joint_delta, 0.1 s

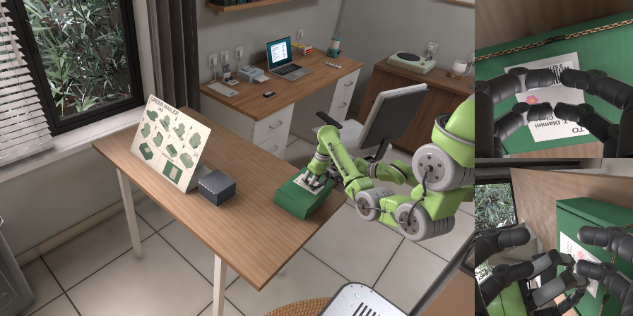R joints -33 -46 29 116 128 52 29, 447 -88 144, 89 7 -44, -44 -3 -90, 40, tips 18 -28 130, 18 28 131, -18 28 131, -18 -28 131. L joints -26 -6 53 61 128 138 53, 469 7 84, 0 0 -100, 19 98 0, 3, tips 18 12 131, 18 -7 130, -18 -8 130, -18 8 130. Torso joints 717. Base. Camera 43 970 953, 54 -59 -60, -70 -71 7

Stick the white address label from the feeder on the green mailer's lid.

R499500500500498501502499t500501500i500500500m500500500r500500500 L536437590511440579434545t500521501i500474502m500475502r500525502 B500500500
